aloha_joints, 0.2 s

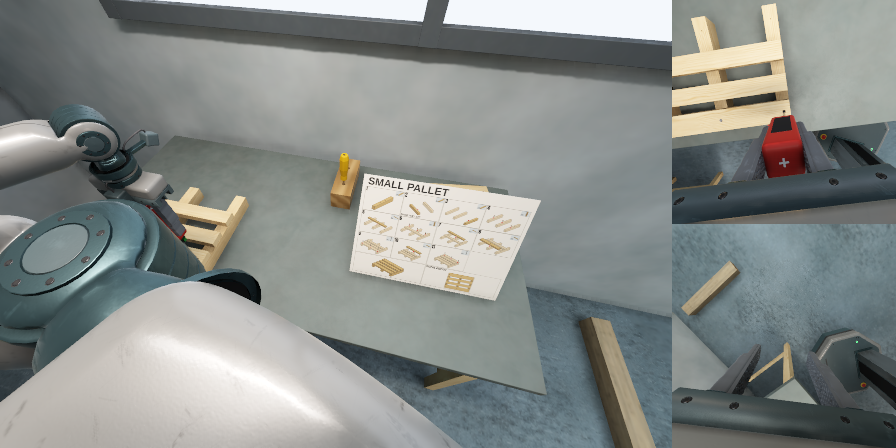R joints 109 89 -108 117 -89 91 -39, 422 -544 278, 0 0 -100, -91 40 0, 76. L joints 91 130 -100 137 82 -85 31, 155 578 223, 0 1 -100, 40 -92 -1, 42. Torso joints 773. Base. Head 37 54. Camera 108 41 729, 47 36 -81, 61 -80 0
[1.594, 2.270, -1.747, 2.387, 1.439, -1.476, 0.539, 0.33, 1.902, 1.559, -1.878, 2.037, -1.559, 1.587, -0.677, 0.60, 0.773, 0.000, 0.000, 0.000, 0.650, 0.939]

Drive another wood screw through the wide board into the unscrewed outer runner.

[1.598, 2.270, -1.780, 2.377, 1.423, -1.453, 0.525, 0.25, 1.905, 1.557, -1.876, 2.038, -1.557, 1.591, -0.673, 0.60, 0.772, 0.000, 0.000, 0.000, 0.650, 0.939]
